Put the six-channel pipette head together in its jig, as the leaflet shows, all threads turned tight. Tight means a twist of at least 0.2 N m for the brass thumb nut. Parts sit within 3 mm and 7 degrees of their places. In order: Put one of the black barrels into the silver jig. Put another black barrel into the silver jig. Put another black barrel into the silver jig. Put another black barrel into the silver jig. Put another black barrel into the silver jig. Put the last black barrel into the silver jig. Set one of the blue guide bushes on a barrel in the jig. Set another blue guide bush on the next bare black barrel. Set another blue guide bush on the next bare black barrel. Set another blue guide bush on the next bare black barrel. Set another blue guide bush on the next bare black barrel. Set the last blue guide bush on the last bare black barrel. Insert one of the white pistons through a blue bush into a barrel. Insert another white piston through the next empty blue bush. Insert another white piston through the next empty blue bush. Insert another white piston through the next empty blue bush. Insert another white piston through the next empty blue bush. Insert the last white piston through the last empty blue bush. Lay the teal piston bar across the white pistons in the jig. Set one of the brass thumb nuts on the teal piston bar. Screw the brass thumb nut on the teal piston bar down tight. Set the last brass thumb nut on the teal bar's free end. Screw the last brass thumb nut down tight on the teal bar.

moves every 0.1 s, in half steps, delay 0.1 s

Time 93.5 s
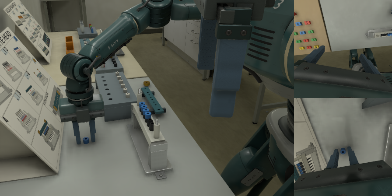C527 R456617406500600500596500529028e505536457 L517534320500600500506500600110e579496280

hold
hold
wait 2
R500490500
R502472499
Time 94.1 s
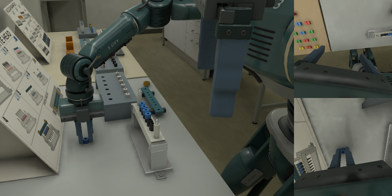C527 R456617406500600500596500529015e505536457 L517534320500600500506500600110e579496280

R508448497
R520424494
R538414492e506428525
R558418487
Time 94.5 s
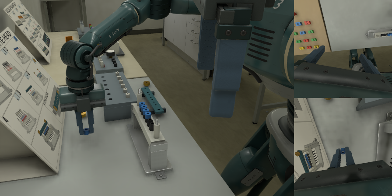C527 R458607405500600500596500529015e505529460 L517534320500600500506500600110e579496280

R576430482
R593442479
R602454478
R605460475
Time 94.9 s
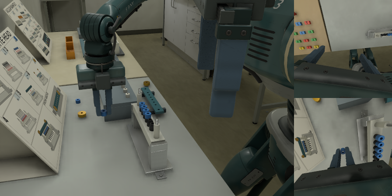C527 R474591402499600500596500529015e507514465 L517534320500600500506500600110e579496280

R601470476
R595478477
R572494483e510474489
R540514489
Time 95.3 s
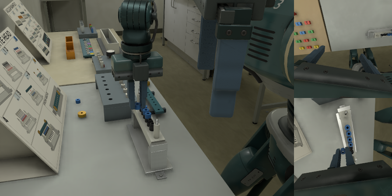C527 R496584397500600500596500529015e510505467 L517534320500600500506500600110e579496280

R516522495
R504518500
R500510500
hold
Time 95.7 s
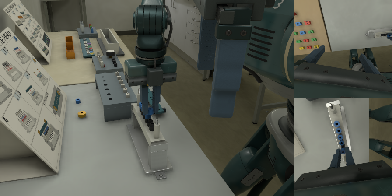C527 R501587396500600500596500529015e510504465 L517534320500600500506500600110e579496280

hold
hold
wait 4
R500508500
R500516500
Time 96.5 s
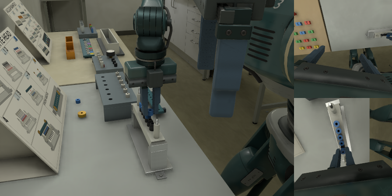C527 R501588396500600500596500529015e510504465 L517534320500600500506500600110e579496280

R500516500
R500510500
R500506500
R500504500
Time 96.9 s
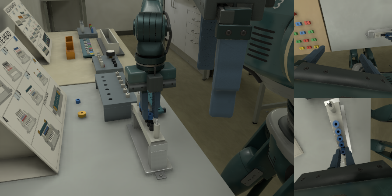C527 R501591396500600500596500529015e510506464 L517534320500600500506500600110e579496280

R500504500
R500506500
R500506500
R500506500
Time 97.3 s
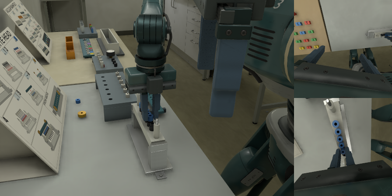C527 R501592396500600500596500529015e510506464 L517534320500600500506500600110e579496280

R500506500
hold
R498502501
hold
R500502500
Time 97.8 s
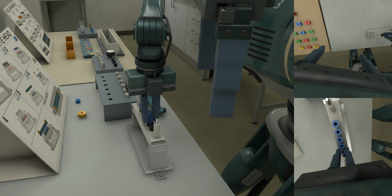C527 R501593396500600500596500529015e509507464 L517534320500600500506500600110e579496280

hold
R500502500500500500513
hold
hold
hold
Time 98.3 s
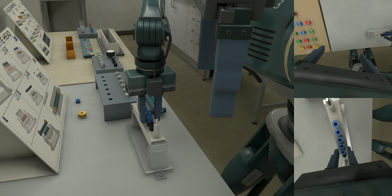C527 R501593396500600500596500529028e509507464 L517534320500600500506500600110e579496280

R500496500
R500484500
R498470504
R481462519
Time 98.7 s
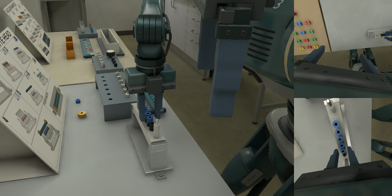C527 R501591396500600500596500529028e510506464 L517534320500600500506500600110e579496280

R464462537
R449476554
R438494566
R433510574
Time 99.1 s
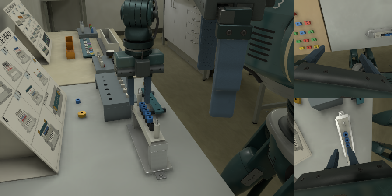C527 R492585405500600500596500529028e511504472 L517534320500600500506500600110e579496280

R433518574
R431522575e503518538
R430524576
R429524574
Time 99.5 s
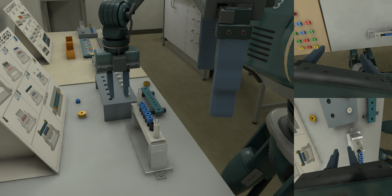C527 R477589421500600500596500529028e511509482 L517534320499600500506500600110e579496280

R430526573
R431526575
R431526575
R430524573
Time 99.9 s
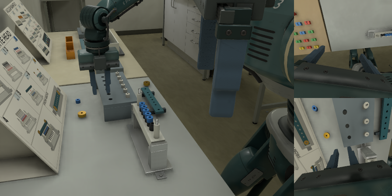C527 R462594437500600500596500529028e511515488 L517534320499600500506500600110e579496280

R432526572
R434528571
R435530570
R438534566
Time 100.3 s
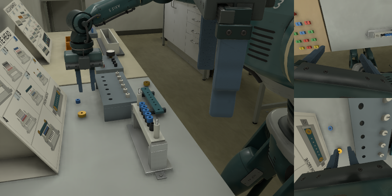C527 R448600452501600500596499529028e510523489 L517534320499600500506500600110e579496280

R442538561
R455538545
R471538528
R486528511
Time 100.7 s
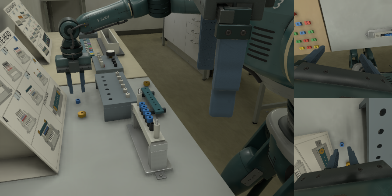C527 R437608464501600500596499529028e507534483 L517534320500600500506500600110e579496280

R495516503
hold
R500502500
hold
